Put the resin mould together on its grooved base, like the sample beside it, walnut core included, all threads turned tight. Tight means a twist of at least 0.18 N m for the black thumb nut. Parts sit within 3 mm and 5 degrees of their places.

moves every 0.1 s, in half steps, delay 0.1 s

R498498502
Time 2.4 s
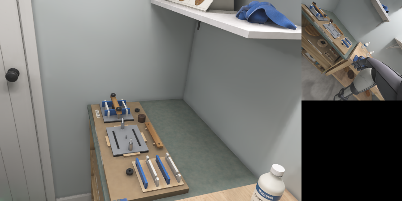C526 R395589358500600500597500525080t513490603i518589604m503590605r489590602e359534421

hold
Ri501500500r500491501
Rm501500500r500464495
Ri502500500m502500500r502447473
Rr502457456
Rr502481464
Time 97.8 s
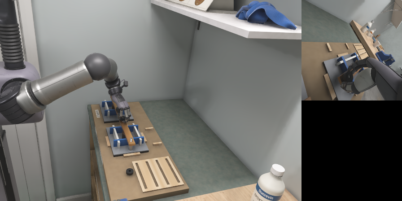C526 R481644489500600501577501437033t512517605i520562605m505562605r492534555e461564437

R498498500500344498500t500505500i500496500m500496500
R496498500500344498500t500506500i500495500m500495500
R496498500500352498500i500495500
R496496500500394498500t500500499i500495500m500495500
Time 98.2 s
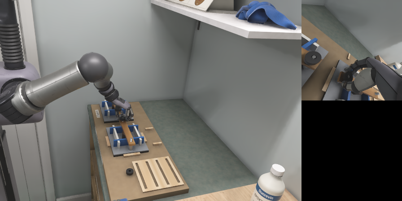C526 R481644489500600500598500520025t513520605i520558605m505557605r492534555e462561419

R498498500500442498500t500498500i500495500m500495500
Rt500503500i499499500m500499500
Rt500510499i499496499m500498499r500500499
Rt501515497i499494498m500496498r500500497
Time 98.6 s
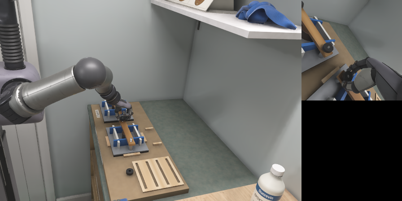C526 R481643489500600500590500544023t512520605i520556606m505556605r492534555e462561412

hold
R500498502500526500500t501509497i499495498
R500500502500574502500r500500498
R498500502500618500500r500500498
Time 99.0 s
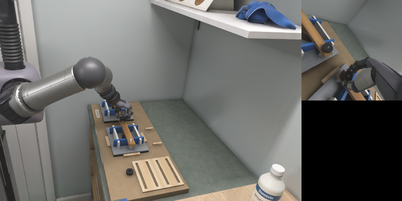C526 R481644488500600500595500531021t512521604i520556605m506555605r492534552e462561416

R498500502500644500500t502510498r500500498
R498498502498652498500t503512497r500500498
R498500502498656500500t503513497i499495499r500500498
R496500502498656500500t503515497i499494499m499495498r500501498
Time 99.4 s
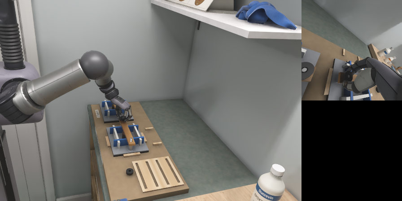C526 R481644489500600501587501450021t511521604i520555605m505555605r492534550e461563434

R496500502500656500500
R496500502500656500500r500501499
R498500502498656500500r500501499
R498500500498656500500e503546534
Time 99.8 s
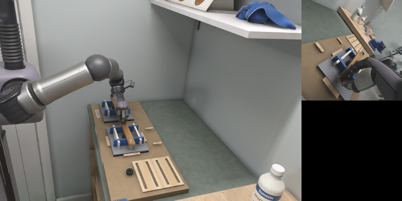C526 R481644489500600501516501401021t511522605i520556605m504555605r492535548e461571446

R498500500498654500500
R500500500500654500500
R500500500500654500500
R500500500500656500500
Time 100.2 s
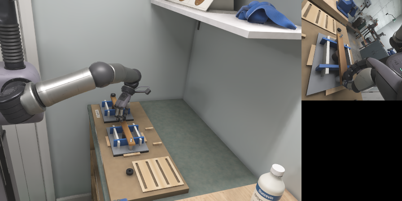C526 R481644489500600501434501425021t512522605i520556605m504555605r492535548e463577446

R500500500500656500500e536524412
R500500498500656502500e539530380
R500500498500656502500e535534360
R500498498500656502500
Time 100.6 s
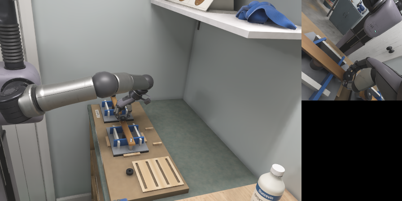C526 R481644489501600500400501505020t511522605i520556605m504555605r492535548e469581430

R500498498500656500500e505504355
R498500498502656500500
R498500498502656500500t505513496i499492498r500501499
R496500500504654500500
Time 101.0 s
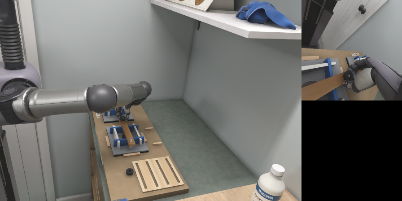C526 R481644489500600499441501581020t511523604i520556605m504555605r492536547e468579408

R494500503502652500500e442366483
R494498501504606500500t502507499i499495499m500497499
R494498501502514500500t499502500i500501500m500501500
R496498500502426498500t499500500i500502500m500502500r500499501
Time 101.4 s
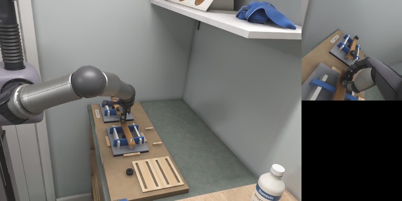C526 R481644489500600499500501600022t511520605i520556605m504555605r492536547e462564405

R500500498502370498500t501499500i500504500m500503500
R502500498502350500500t501498499i500505500m500504500
R498498500502342500500t500496500i500505500m500506500r500500502
R494496503502342502500t501497500m501506501r500499504
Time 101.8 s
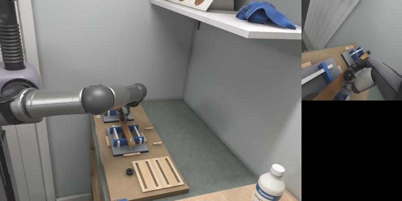C526 R482644489501600499430501572030t511518604i520561605m504560605r492535548e469582410

R494496501502342502500m501503501r500498505
R496498500500344502500m501500500r500499505
R496498500498344500500m500499500r500500504
R496498500498344498500i500499500
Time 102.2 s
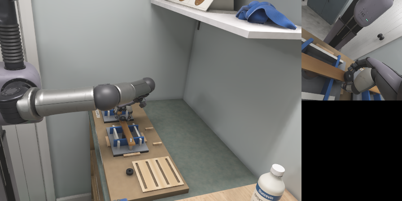C526 R481644489500600501400500490033t512517604i520563605m505562605r492534554e470587431

R496496500498344498500e471476593
R496496500498344498500e463446580
R498496500498344498500e456420566
R498496498498344498500e458414542
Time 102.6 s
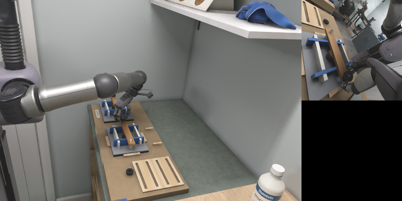C526 R481644489500600501445501416033t512517604i520562605m505562605r492534555e465580445

R500496496498346498500
R500498496498346500500
R500498496498344500500
R500498498498344500500
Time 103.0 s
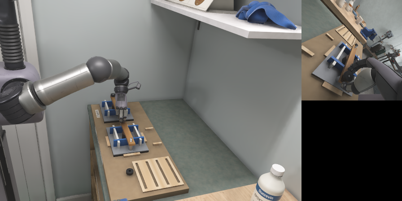C526 R481644489500600501530501405033t512517604i520562605m505562605r492534555e461569445

R498496500498344500500
R498498500500346500500
R498498500500346500500
R498498500500344500500t500505500i500495500m500495500
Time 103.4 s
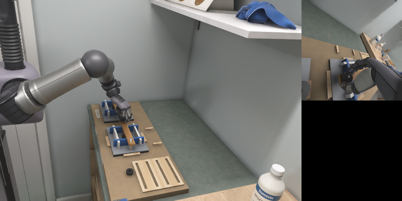C526 R481644489500600501593500463033t512517604i520562605m505562605r492534555e461561432

R496498500500344500500
R496498500500366498500t500505500i500495500m500495500
R496498500500414498500t500499500i500495500m500495500
Ri500499500m500495500
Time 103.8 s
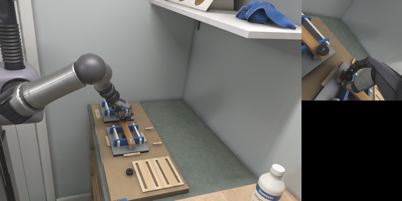C526 R481644488500600500592500539024t513520605i520557606m505556605r492534555e461560415

Rm500495500
Rt500506499i500496499m500498499
Rt501512498i499493499m500496498r500500498
R496498500500506500500t501516496i499491498m500494497
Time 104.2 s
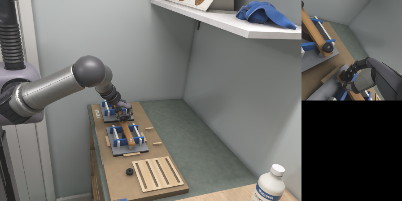C526 R481644489500600500590500544022t513521604i520556606m505555606r492534555e461560413

R496500502500544500500t501512497i499493498m500495497r500500498
R498500502500592500500t501509498m500496498r500500498
R498500502500632500500r500500498
R498500502500648500500t502510498r500500498
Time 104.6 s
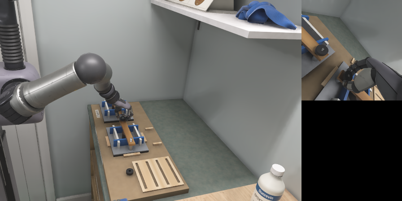C526 R481644489499600500600501505021t512521604i520555605m505554605r492534552e461560423

R496500502500654498500t503512497m500495498r500500498
R496500502500654498500t503514496i499493498r500500498
R496500502498656500500m500494498r500500498
R498500502498656500500r500501498
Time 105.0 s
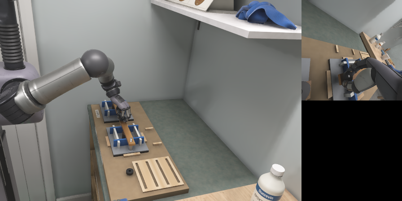C526 R481644489500600501567500426020t511521604i520555605m505554605r492534549e460564440

R498500502500656500500t504514497r500501498
R498500502500654500500
R498500502500654500500
R500500502500654500500
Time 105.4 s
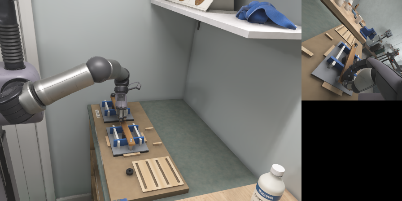C526 R481644489500600501485501401020t512522604i521555605m505555605r492535548e461573447

R500500500500656500500
R500500500500656500500
R500500500500656502500
R500500500500654502500e535522404
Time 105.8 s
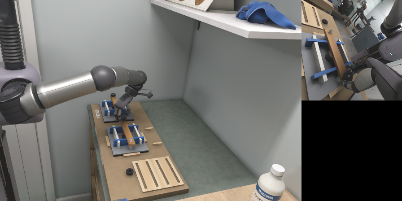C526 R481644489501600501414501450020t512522604i521555605m505554605r492535547e465579442

R500500500500656502500e536530374
R500500498500656502500e531532355
R500500498500656500500
R500498498500656500500
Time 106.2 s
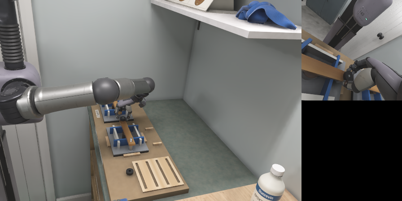C526 R481644489500600499406501535020t512522604i521555605m505555605r492535547e470582422

R500498498502656500500t505513496i498492498r500501499
R498500498502656500500
R496500500504654500500
R494500501504644500500t503511497i499492498m500495498
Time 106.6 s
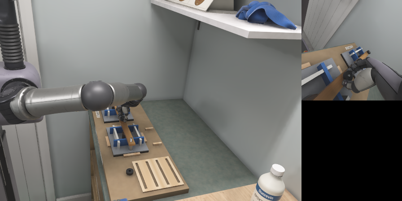C526 R482644489500600498469502595021t514522604i520556605m505554605r492536547e466572405

R494498501504570500500t501505499i500497499m500498499e468428503
R494498501502476500500t499500500i500501500m500501500
R498500500500398500500t500499500i500503500m500503500
R500500498502360500500t500499500i500504500m500504500
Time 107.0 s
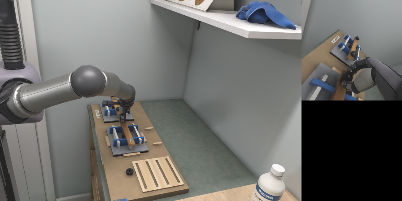C526 R481644489500600499479501598024t513519604i520557605m505556605r492536547e465570404

R500498498502346500500t500498500i500505500m500504500
R496498500502344500500i500505500m500505500r500499503
R494496501502342500500t500498500r500498505
R496496500500342502500i500501500r500498506
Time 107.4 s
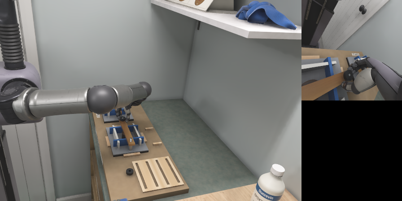C526 R481644489501600500411501547032t513517604i520563605m505561605r492535549e470583417

R496498500500344502500r500499505
R496498500498344500500r500500504
R496498500498344500500
R496496500498344498500e468468589
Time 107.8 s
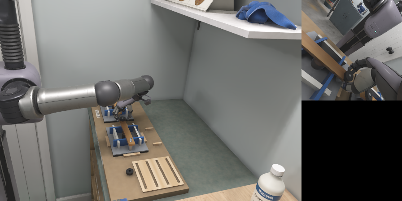C526 R481644489500600501408500460032t513517604i520563605m505562605r492534555e469586437

R498496500498344498500e461438574
R498496498498344498500e461424552
R498496496498344498500
R500498496498344500500
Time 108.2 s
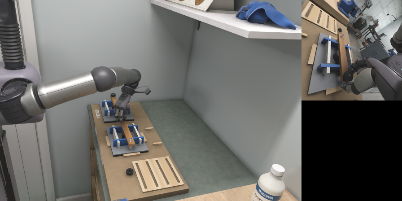C526 R481644489500600501473501404032t513517604i520563605m505562605r492534555e463576447

R500498498498344500500
R500498498498346500500
R498496500500346500500
R498496500500346500500
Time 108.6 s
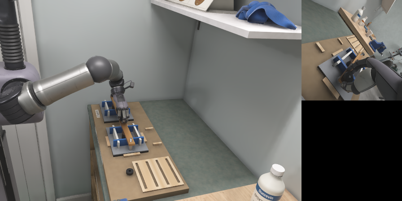C526 R481644489500600500558500419032t513517604i520563605m505562605r492534555e461567441

R498498500500344500500
R498498500500344500500t500502500i500497500m500498500
R496498500500344500500t500505500i500495500m500496500
R496498500500348498500t500500501i500495500
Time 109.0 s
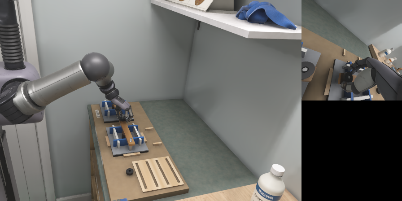C526 R481644489499600500600501494029t513518604i520560605m505560605r492534555e462562424

R496498498500384498500t500499500i500494500m500496500
R498498498500432498500i500494500m500496501
Ri500497500m500496501
Ri499499499m500495500
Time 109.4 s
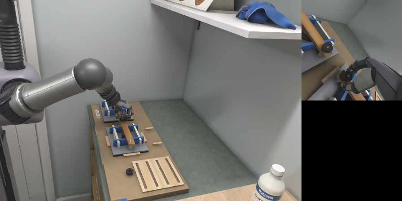C526 R481644488500600500590500544026t513517605i521556606m505555606r492534555e462562412

Rm500494500
Rt500503500i499496499m500498499
Rt500508499i499494499m500497498r500500499
R496500500500506500500t501512498i499492499m500495497r500500498
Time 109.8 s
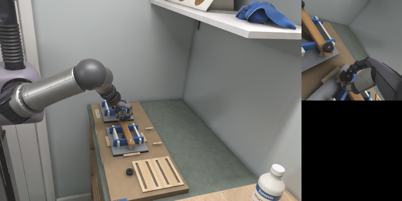C526 R481644489500600500590500545022t513519604i520555605m505553606r492534555e462562412

R496500500500544500500t501514497i499491498m500493497
R498500502500590500500r500500498
R498500502500626500500t501512497r500500498
R498500502500642500500r500500498
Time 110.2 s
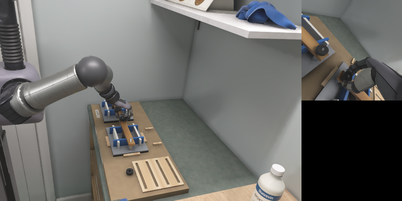C526 R481644489499600500600501507021t512520604i520554606m505553605r492534552e462561421

R496500502500646498500t502513497r500500498
R496500502498648500500r500500498
R496500502498648500500
R496500504500648500500t504514497r500500498
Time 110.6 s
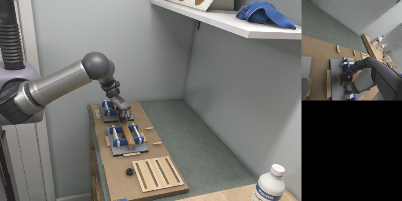C526 R481644488500600500572500430020t511520604i520553605m505553605r492534550e461565438

R498500504500648500500
R498500504500648500500
R498500504500648500500t505513497r500501498e501540534
R500500504500648500500
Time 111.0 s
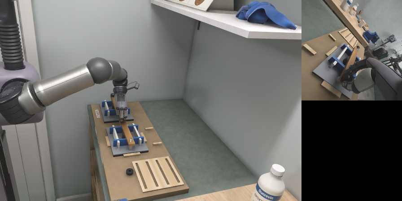C526 R481644488500600500495500400020t511520604i520554605m505553605r492535548e462573446

R502500504500648500500
R502500504500648500500
R504500502500648500500
R504502502500648500500e532522431
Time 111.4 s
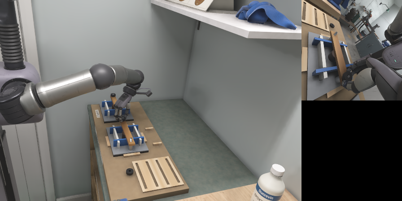C526 R480644489501600500423500437020t513520604i520554606m505553605r492535547e464578445

R504502500502650500500e539528396
R502502500502650502500e538538370
R504500498502650502500
R504500498502650502500
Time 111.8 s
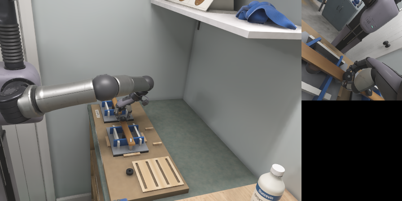C526 R481644489501600500401501515020t513520604i520554606m505553605r492535547e470582427

R502500498500650500500
R502500498502650500500
R500500498502650500500
R500500496504640500500t503510498i499493498m500496499r500501500
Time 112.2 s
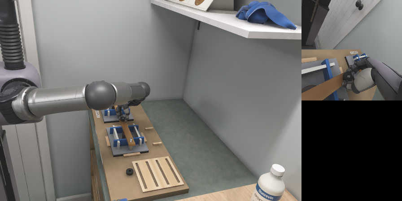C526 R481644489501600499446502584020t513520604i520554606m505553605r492535547e467576408

R498500498504566500500t501504499i499497499m500498499
R498500498502474500500t500499500i500501500m500501500r500499500
R500500500502400500500t500498500i500502500m500502500r500499500
R502498500500366500500t501497500i500503500m500503500
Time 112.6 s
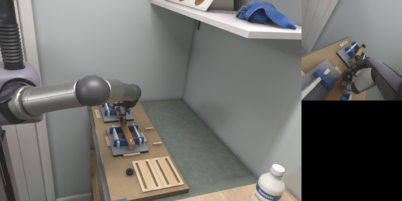C526 R481644489501600499454501589024t513519604i520556606m505554605r492535547e467575406

R498498500502356502500t500496500i500504500m500504500
R496496498500352502500t500497500i500506500m500508500r500499503
R496496498500352502500t500499500i499505499m500506500r500499504
R496496500500352500500t500501500i499502499r500499506
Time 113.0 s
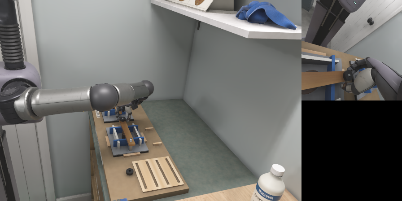C526 R481644489501600500403500526034t513515604i520562606m505562605r492534549e470584423

R496496500498352500500r500499505
R496496500498352500500i500499500r500500504
R496496500498352498500e474482587
R496496500498352498500e468458569
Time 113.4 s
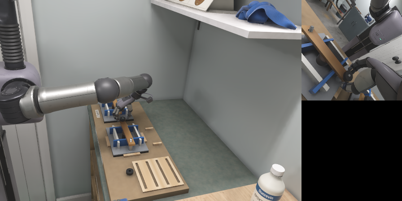C526 R481644489500600501417500445033t513516604i520562605m505563605r492534555e467585440

R498496500498352498500r500500501e461430556
R498496498498352500500
R500496498498354500500
R500496498498354500500t500503500i500498500m500497500
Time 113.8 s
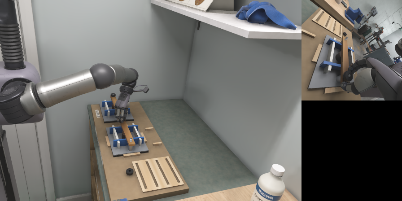C526 R481644489500600501486501401033t513516604i520562605m505563605r492534556e462575447

R500496498500354500500t500505500i500496500m500495500e487442469
R498496500500358500500i500496500m500495500
R496496500498394500500t500504500i500496500m500495500
R496498500498440500500t500499500i500496500m500495500
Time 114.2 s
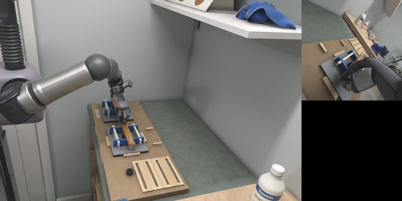C526 R481643489500600500560500420024t513520605i520558605m505558605r492534556e461566441

Ri500496500m500499500
Rt499502499i500501500m500499499
Rt500508498i500498499m500496498r500500499
Rt500513497i499495498m500494497r500500497
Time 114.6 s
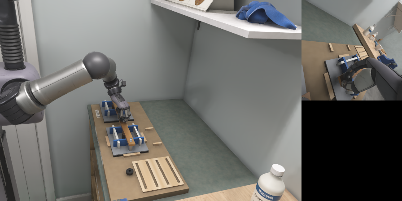C526 R481643489500600500568500427023t513521604i520557605m505556605r492534555e460565440

R498498500500520500500t502521494i499491497m500489496
R498498500500558500500t503531488i498486496m499484493
R498498500500596500500t504533485i498484495m499483492r500500498
R498498500500620500500t504533485m499482492r500500498
